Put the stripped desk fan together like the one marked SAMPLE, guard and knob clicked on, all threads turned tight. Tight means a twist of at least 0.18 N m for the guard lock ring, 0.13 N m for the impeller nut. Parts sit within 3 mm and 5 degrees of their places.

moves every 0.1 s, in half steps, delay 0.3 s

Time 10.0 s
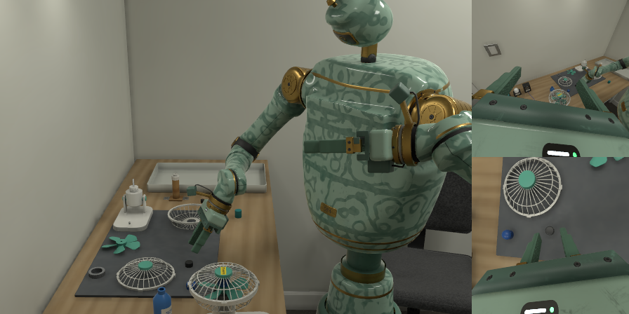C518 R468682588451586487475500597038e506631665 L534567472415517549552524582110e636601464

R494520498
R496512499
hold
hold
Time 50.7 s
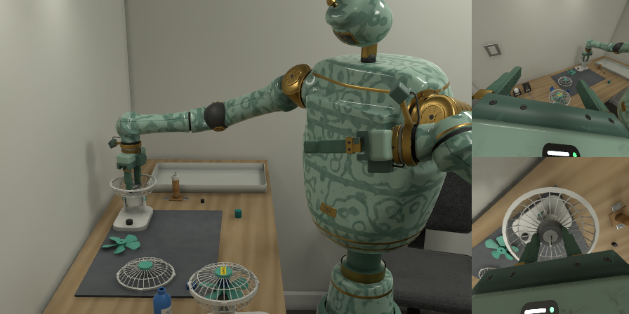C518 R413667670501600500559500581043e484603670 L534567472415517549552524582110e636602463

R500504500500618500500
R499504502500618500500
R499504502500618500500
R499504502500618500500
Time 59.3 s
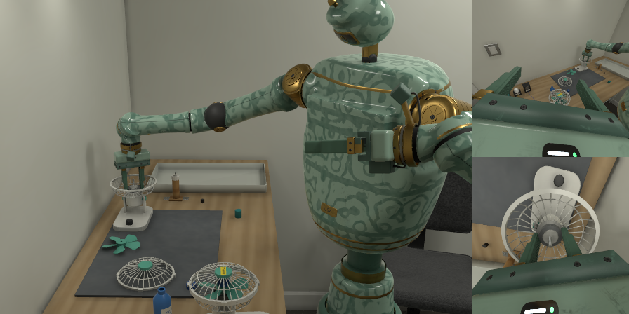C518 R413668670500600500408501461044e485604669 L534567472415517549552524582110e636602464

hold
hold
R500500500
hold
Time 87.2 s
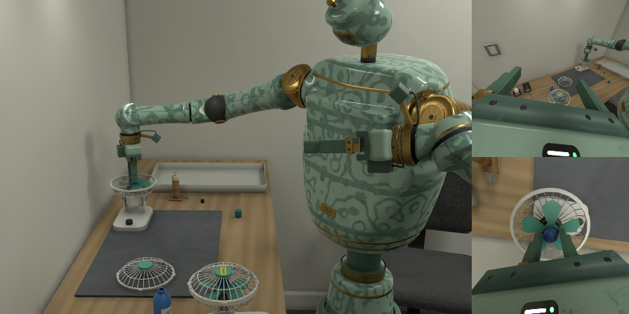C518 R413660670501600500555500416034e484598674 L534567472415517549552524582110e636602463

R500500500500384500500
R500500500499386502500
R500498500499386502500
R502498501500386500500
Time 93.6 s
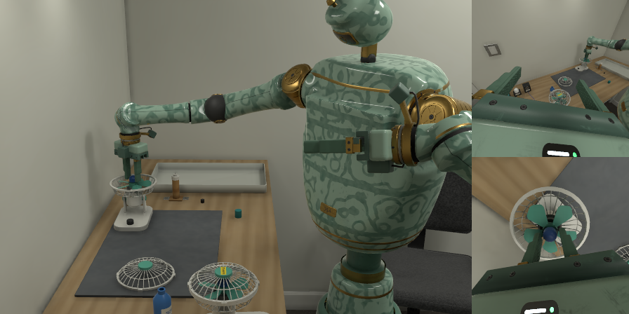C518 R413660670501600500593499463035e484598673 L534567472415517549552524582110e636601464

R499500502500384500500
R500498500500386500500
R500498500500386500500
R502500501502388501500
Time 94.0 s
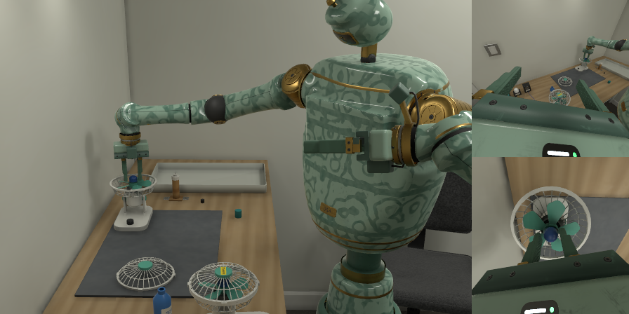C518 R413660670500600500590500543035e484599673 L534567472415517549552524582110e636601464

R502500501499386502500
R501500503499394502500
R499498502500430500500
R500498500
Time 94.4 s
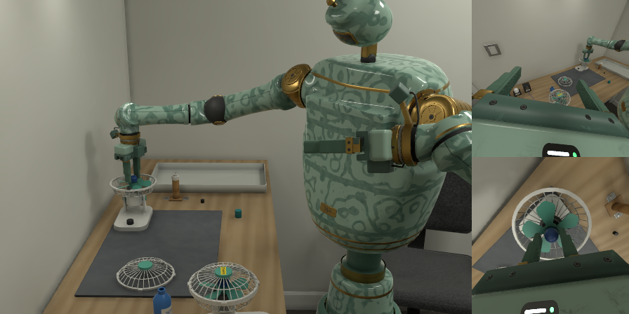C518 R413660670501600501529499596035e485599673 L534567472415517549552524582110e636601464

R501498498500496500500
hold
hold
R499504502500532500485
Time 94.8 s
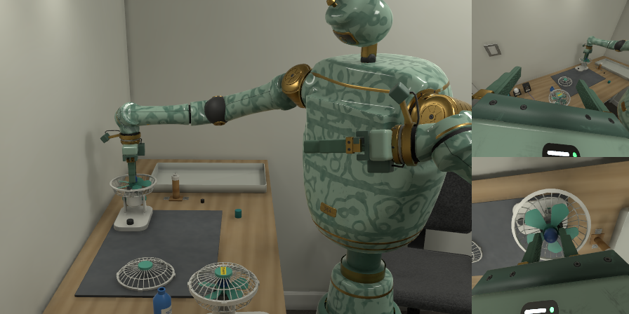C518 R413660670500600500488500599035e485599673 L533567472415517549552524582110e636601464

R499506502500568500500
R500504500500592500500
R502504501500606500500
R502504501500614500494
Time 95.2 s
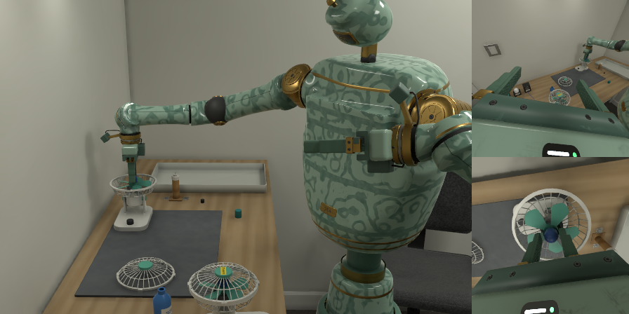C518 R413660670500600500503500600025e485599673 L534567472415517549552524582110e636601464

R502504501500616500500
R500504500500616500500
R500504500500614500500e501494503
R501504498500614500500
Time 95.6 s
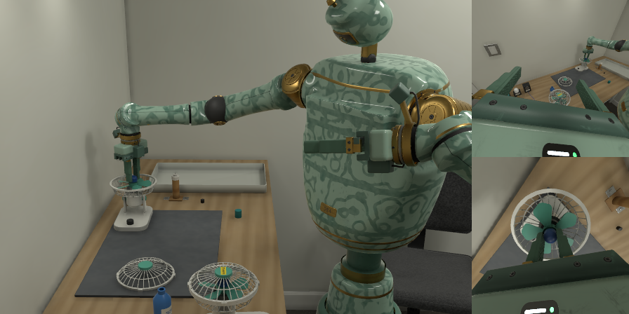C518 R413660670500600501572499570024e485599673 L534567472415517549552524582110e636601464

R501504498500614500500
R501504498499616502500
R501504498499616502500
R501504498500616500500
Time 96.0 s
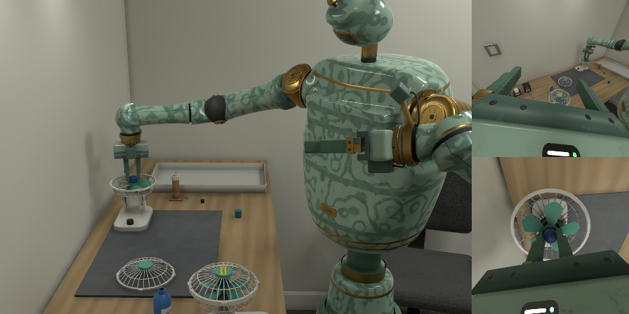C518 R413660670501600501599499484024e485598673 L534567472415517549552524582110e636601464

R501504498500616500500
R501504498500614500500
R501504498500614500500
R499504497500614500500
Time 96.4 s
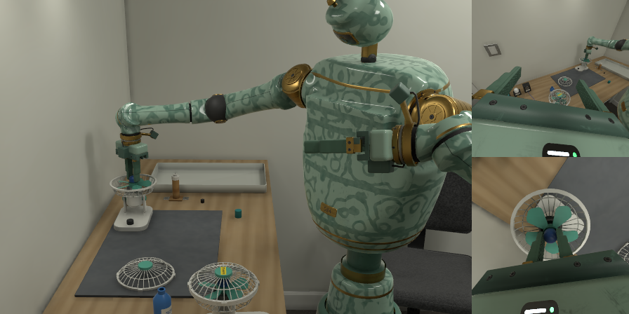C518 R413660670500600501554500416024e485598674 L534567472415517549552524582110e636601464

R498504499500616500500
R498504499499614502500
R498504499499616502500
R498504499500616500500
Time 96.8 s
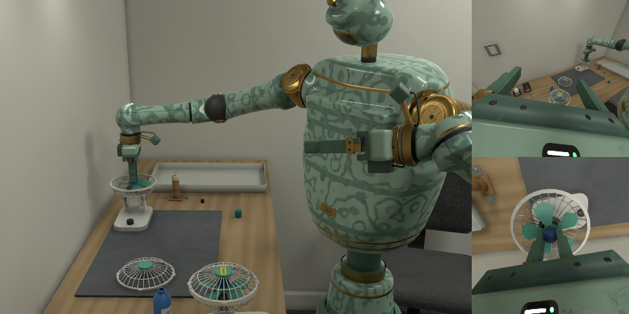C518 R413660670501600501485501401024e485598674 L534567472415517549552524582110e636601464

R498504499500616500500
R500504500500614500500
R500504500500614500500
R500504500500616500500
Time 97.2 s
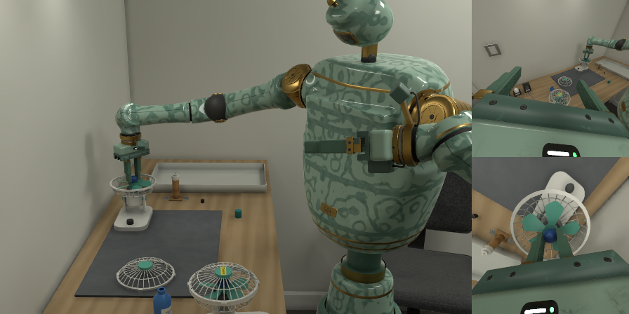C518 R413660670501600501417501444024e485598674 L534567472415517549552524582110e636601464

R500502500500608500500
R500502500500570500500
hold
hold
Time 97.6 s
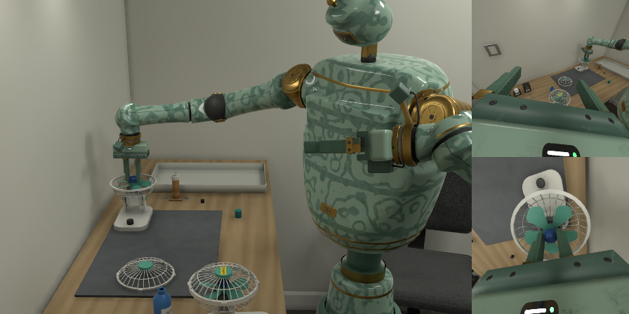C518 R413660670501600500403500523024e484597674 L534567472415517549552524582110e636601464

hold
R502500501500468500511
R501500503500434500500
R501498503499408502500
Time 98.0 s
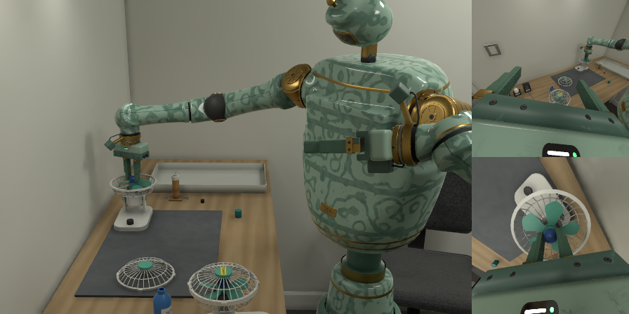C518 R413660670501600500409500542024e484597674 L534567472415517549552524582110e636601464

R500498500499394502500
R500498500500388500500
R500500500501386498500
R500500500500388500500
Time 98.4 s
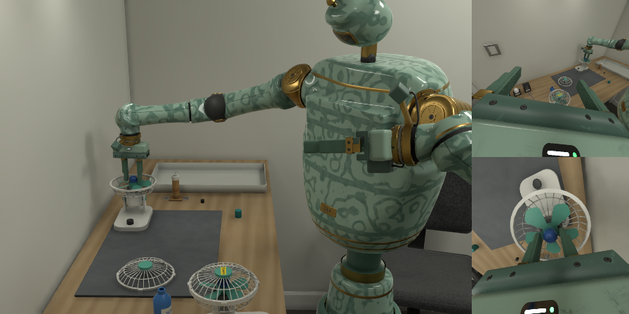C518 R413660670500600500400500493035e485597675 L533567472415517549552524582110e636601464

R500500500500386500500
R502498501500386500500
R502498501500386500500e501496504
R500500500500388500500
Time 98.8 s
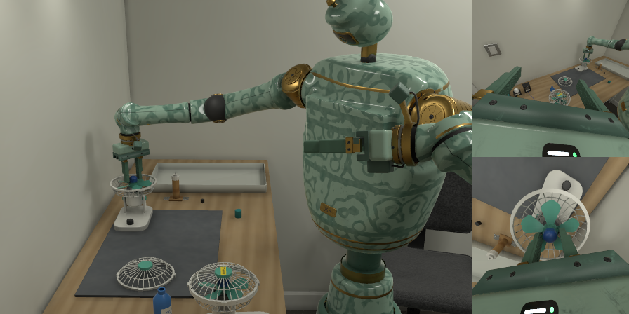C518 R413660670500600500437500422035e485598674 L533567472415517549552524582110e636601464

R500500500500388500500
R500500500500386500500
R502498501500386500500
R502498501500386500500
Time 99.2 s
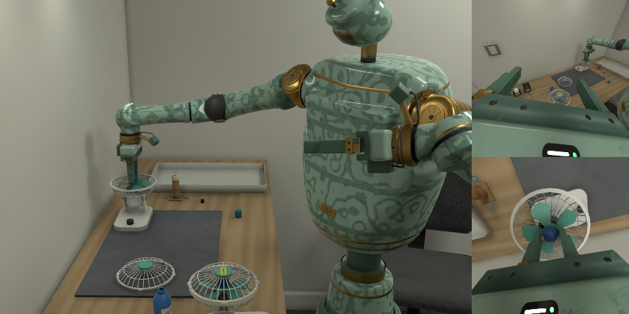C518 R413660670500600500525500403035e485598674 L533567472415517549552524582110e636602463

R500500500500386500500
R500500500500384500500
R500500500500386500500
R500500500500386500500
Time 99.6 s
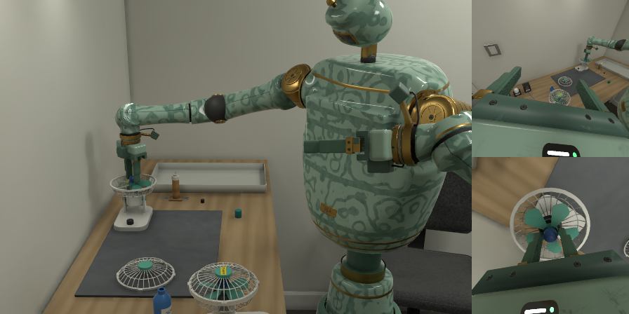C518 R413660670501600500583500445035e485598674 L534567472415517549552524582110e636602463

R500500500499388502500
R500498500499386502500
R502498501500386500500
R500498500500386500500
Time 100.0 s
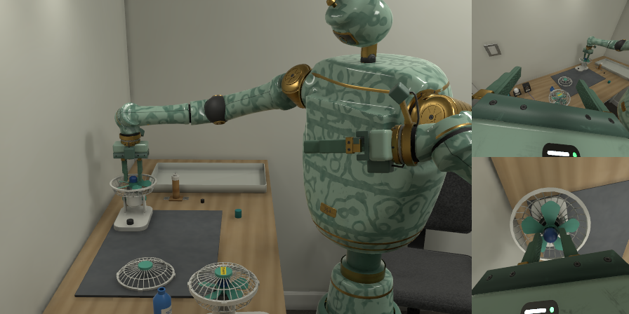C518 R413660670501600500597499524035e485599673 L534567472415517549552524582110e636602463

R500500500500386500500
R500500500500386500500
R502500501499396502500
R502498501499432502500
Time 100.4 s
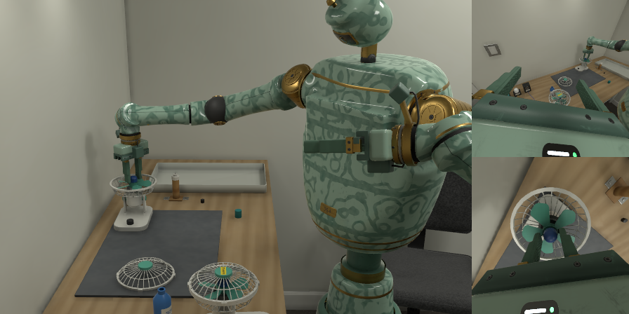C518 R413660670501600500538500593035e485600673 L533567472415517549552524582110e636602463

hold
hold
R499500502
hold
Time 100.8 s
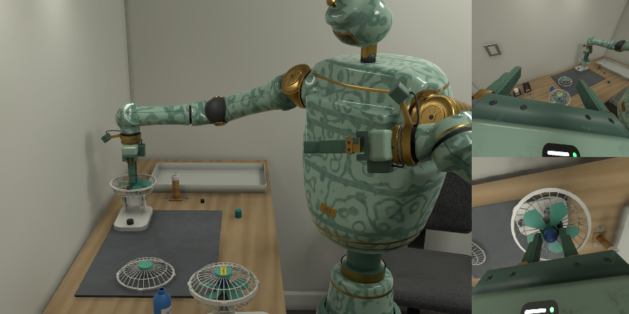C518 R413660670500600500488500599035e485600673 L534567472415517549552524582110e636602463

hold
R500502500500532500485
R500506500500566500500
R501504503500592500500
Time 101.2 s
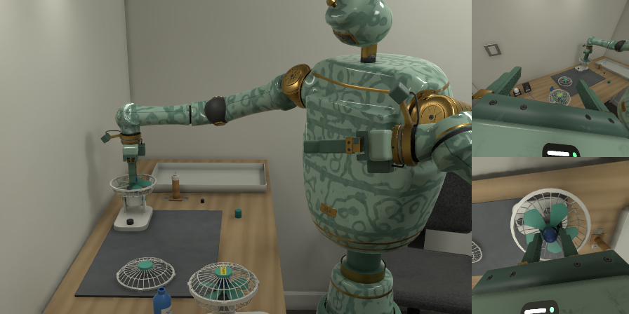C518 R413660670500600500489500599035e485600673 L533567472415517549552524582110e636602463

R501504503500606500500
R500504500501614498494
R500504500500616500500
R500504500500616500500e499494502
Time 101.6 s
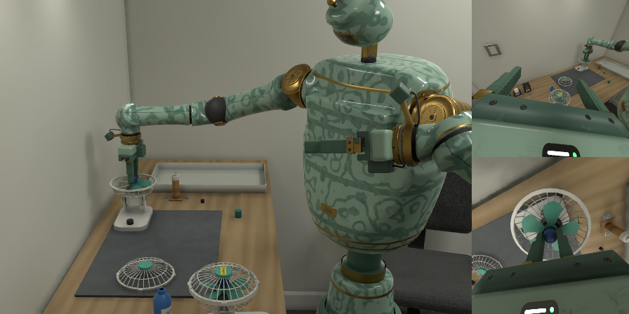C518 R413660670500600500537500593025e485600673 L534567472415517549552524582110e636602463

R500504500500614500500
R500504500500616500500
R498504499498616499500
R498504499498616499500
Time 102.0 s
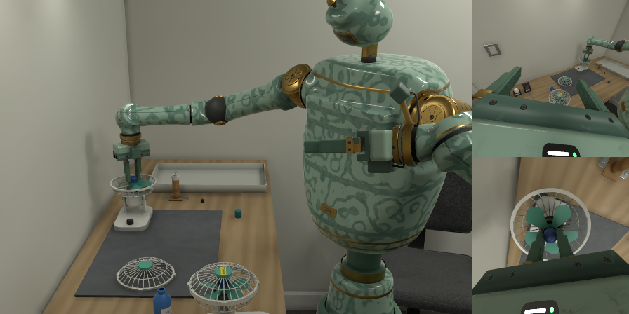C518 R413660670500600501594500535025e485599673 L534567472415517549552524582110e636601464

R497506501500614500500
R497506501500616500500
R497506501500616500500
R497506501500616500500
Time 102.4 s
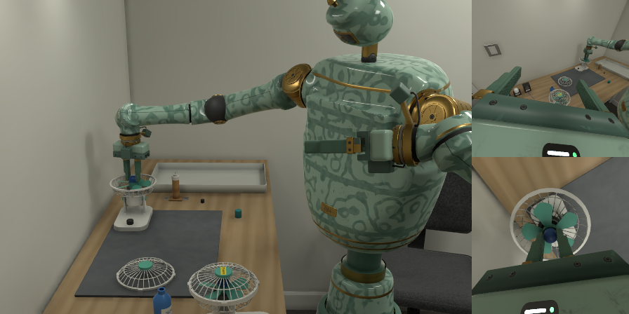C518 R413660670501600500589500454025e484599673 L534567472415517549552524582110e636601464

R497506501499614502500
R497506501499614502500
R497506503500614500500
R497506503500614500500
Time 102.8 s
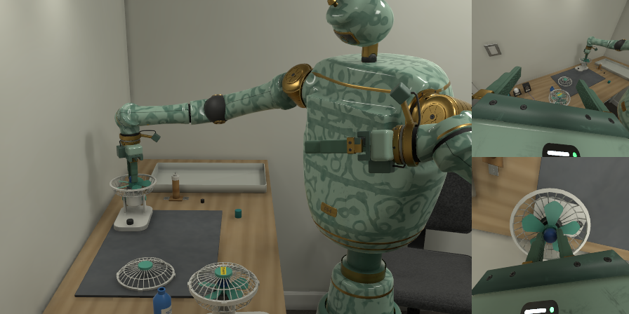C518 R413660670501600500526500403025e484598673 L534567472415517549552524582110e636601464

R499506504500616500500
R499506504500616500500
R499506504500614500500
R499506502502614501500
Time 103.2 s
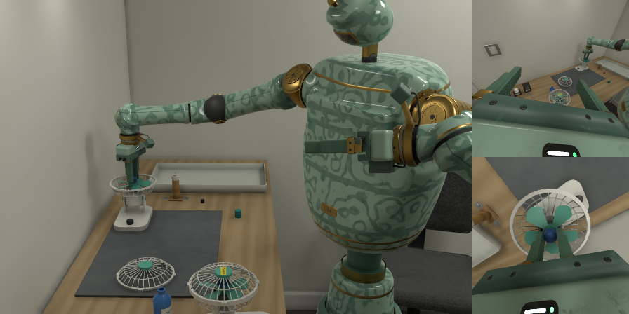C518 R413660670501600500446500416025e484598673 L534567472415517549552524582110e636601464

R499506504502616501500
R499504504500616500500e500492506
R499502504500608500500
R499502504500568500500
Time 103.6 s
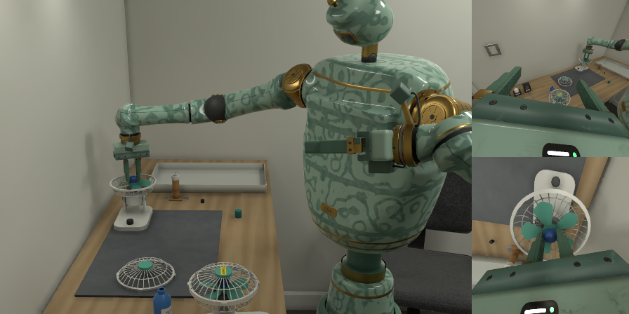C518 R413660670500600500400500493025e484598673 L534567472415517549552524582110e636601464

R501502504500528500500
hold
hold
R499500502502468501510
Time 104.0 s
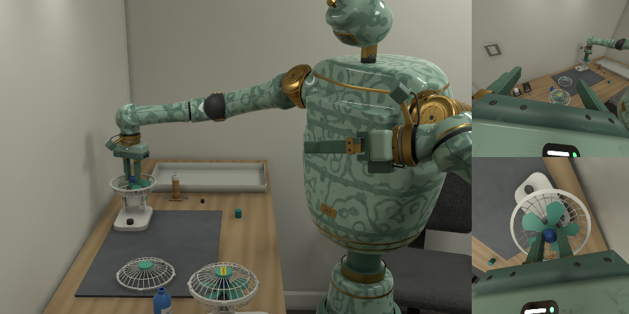C518 R413660670501600500409501542025e484597674 L534567472415517549552524582110e636602463

R499500502502432501500
R499498502500406500500
R499498502500394500500
R500500500500386500500
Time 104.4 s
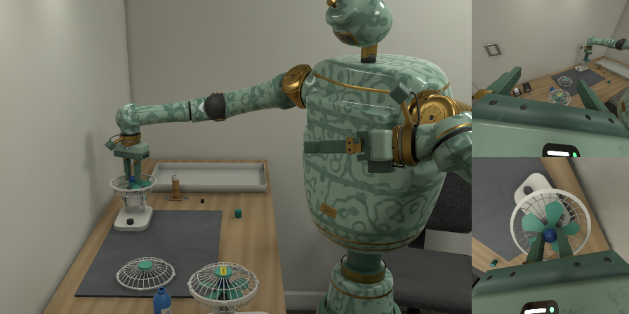C518 R413660670500600500404500529025e485597675 L534567472415517549552524582110e636602463

R500500500500384500500
R500500500500386500500
R500498500500386500500
R502500501500386500500
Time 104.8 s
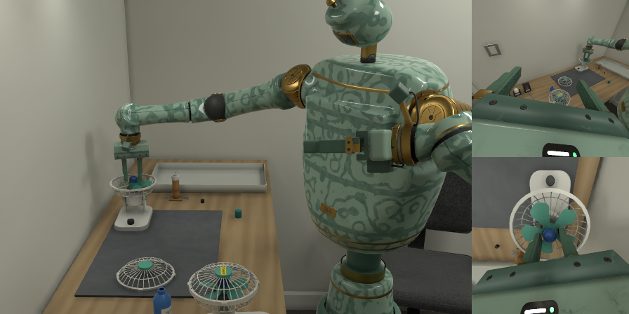C518 R413660671500600500416500445035e485598674 L533567472415517549552524582110e635602463

R502500501500386500500
R500500500500388500500
R500498500500386500500
R500500500500384500500
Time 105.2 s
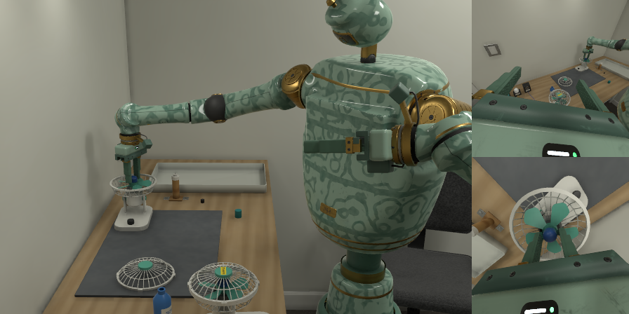C518 R413660671500600500484500401035e485598674 L534567472415517549552524582110e636602463

R502500501500386500500
R502500501500386500500
R500498500502386501500
R500500500502386501500
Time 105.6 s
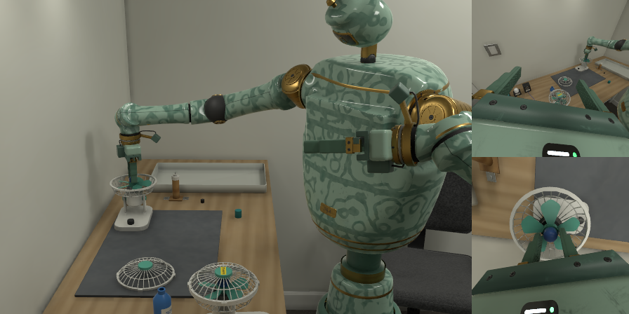C518 R413660670501600500554500416035e485599673 L534567472415517549552524582110e636602463

R500500500500386500500
R500498500500386500500
R500498500500386500500
R500500500500388500500
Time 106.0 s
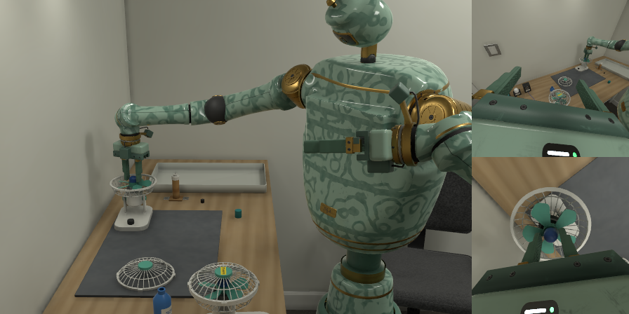C518 R413660670500600501599500483035e485599673 L534567472415517549552524582110e636602463

R500500500500388500500
R500498500500386500500
R502498501500384500500
R502500501500384500500
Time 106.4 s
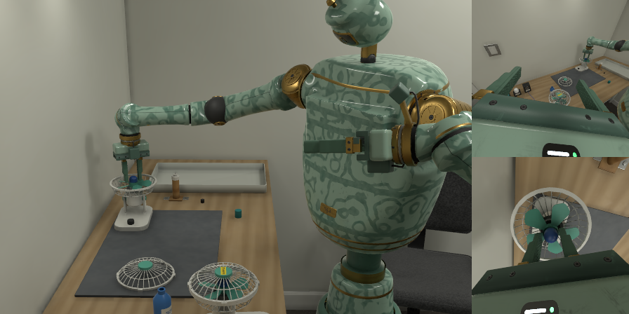C518 R413660670500600500579499561035e485600673 L534567472415517549552524582110e636602463

R501500503500394500500
R500500500500434500500
R500500500500474500500
hold
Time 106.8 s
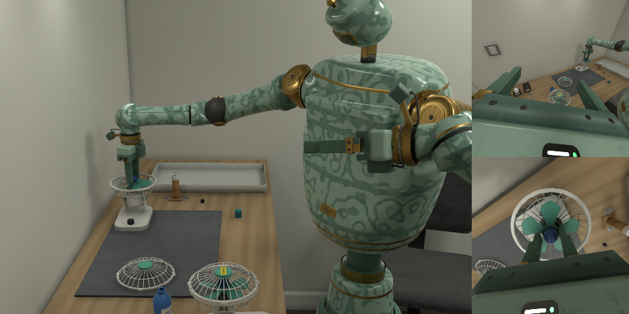C518 R413660670500600501508499600035e485600673 L534567472415517549552524582110e636602463

R500498500500500500500
hold
R502500501500506500485
R502502501500536500500
R499504502500568500500
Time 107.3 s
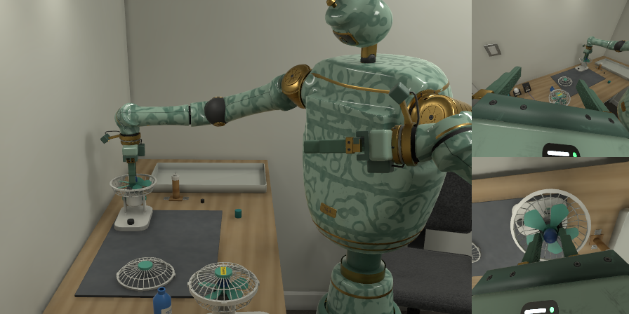C518 R413660670500600501487499599035e485600672 L534567472415517549552524582110e636602463

R499504502500596500500e500492500
R499504502500614500500
R499504502500620500494
R501504503499622502500
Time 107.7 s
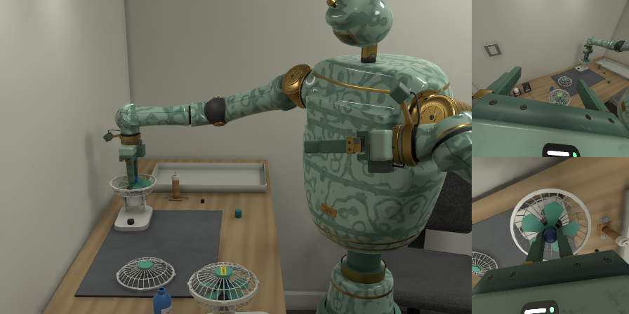C518 R413660671501600501541499591025e484599672 L534567472415517549552524582110e636601463

R501504503499622502500
R501504503500622500500
R499504502500622500500
R500504500500622500500
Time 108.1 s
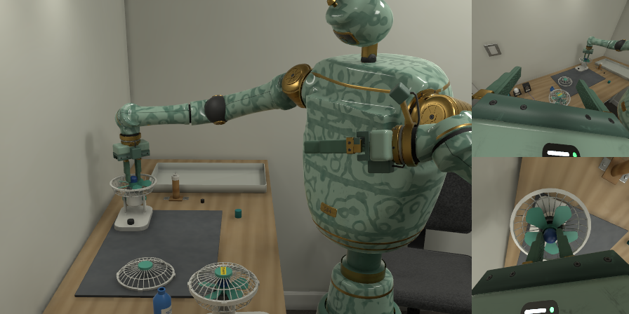C518 R413660671500600500593500537025e485599673 L534567472415517549552524582110e636601464

R500504500500624500500
R500504500500622500500
R500504500500622500500
R500504500500624500500
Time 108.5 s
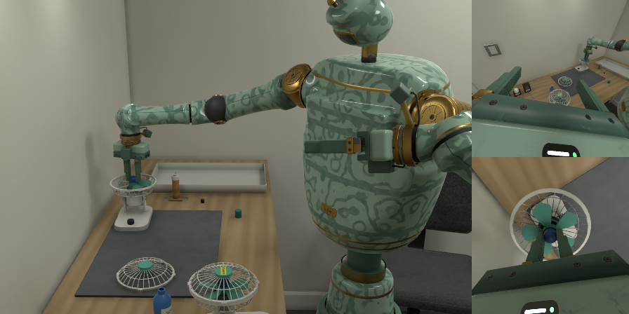C518 R413660671500600500588500452025e485599673 L534567472415517549552524582110e636601464

R500504500500622500500
R500504500500622500500
R499504502500622500500
R499504502500622500500
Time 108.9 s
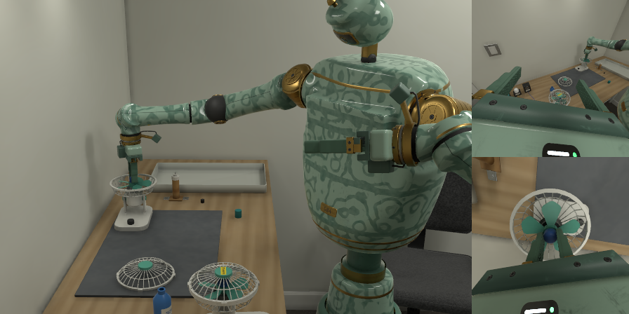C518 R413660671501600500507500400025e485599674 L534567472415517549552524582110e636601464

R499506502500624500500
R499506502500614500500
R499506502500574500500
R499506502500528500500
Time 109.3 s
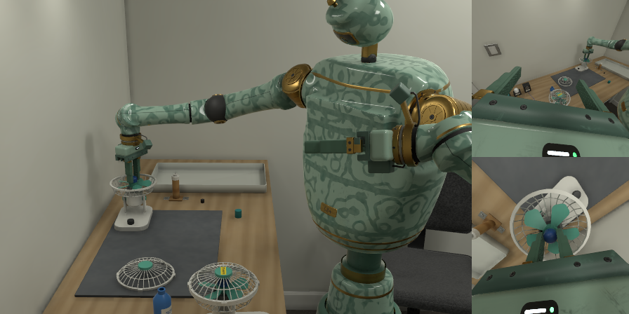C518 R413661670501600500435501424025e485598673 L534567472415517549552524582110e636601464

hold
hold
R499508502500536500490
R499508502500566500500
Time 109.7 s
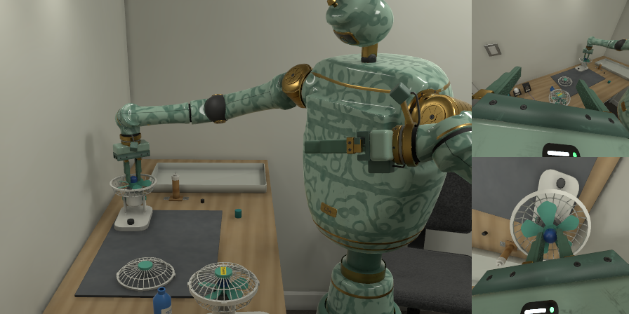C518 R413661670501600500414501449025e485598673 L534567472415517549552524582110e636601464

R499508502500552500500
hold
R501508503500504500500
hold
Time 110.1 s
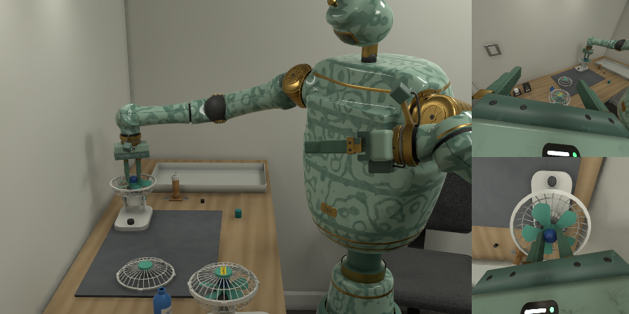C518 R413661670501600500402501478024e484598673 L534567472415517549552524582110e636601464

hold
hold
R499508502500536500500
R499508502500566500500
R501508503500552500500
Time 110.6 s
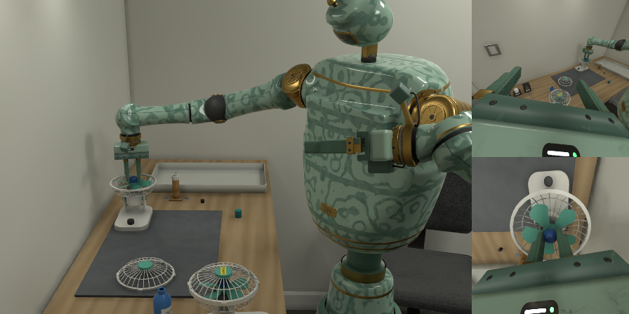C518 R413661670500600500402500480024e485598674 L534567472415517549552524582110e636601464

hold
R501508503500504500500
hold
R501508503500504500500
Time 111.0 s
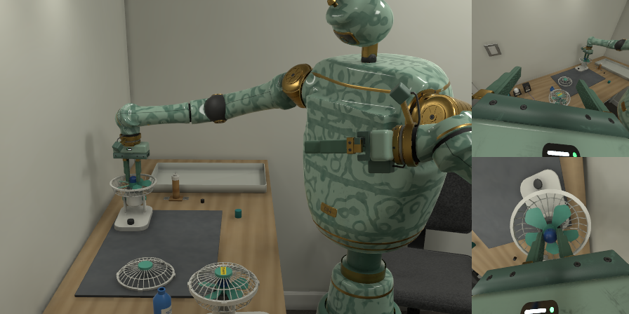C518 R413661670500600500401500512024e485598674 L534567472415517549552524582110e636601464

R501508503500520500500
R501508503500536500500
R501508503502530501500
hold
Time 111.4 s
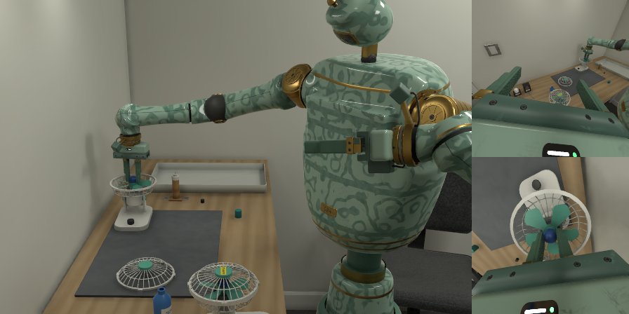C518 R413661670500600500401500515024e484598674 L534567472415517549552524582110e636601464

hold
hold
R499504502500502500513
R499500502
